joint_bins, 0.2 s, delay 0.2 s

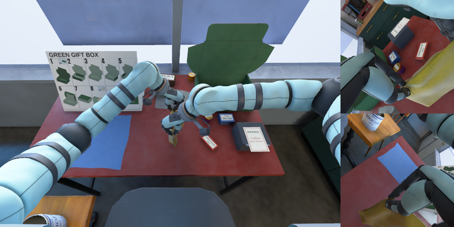R joints 71 44 -83 112 92 -47 2, 356 -3 964, 0 0 -100, 0 100 0, 0, tips 12 25 104, 15 37 104, 5 38 53. L joints 49 16 -36 81 94 -93 -13, 468 -23 965, 1 -1 -100, -1 100 -1, 2, tips 13 -22 104, 16 -34 102, 6 -38 53. Torso joints 343. Base. Head 0 52. Camera 87 -2 1464, 58 0 -81, 0 -100 0

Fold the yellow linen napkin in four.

124 127 127 126 124 130 127 1 128 128 128 128 128 128 128 128 128 125 127 127 126 125 131 124 0 128 128 128 128 128 128 128 128 128 128 128 128 128 128 128
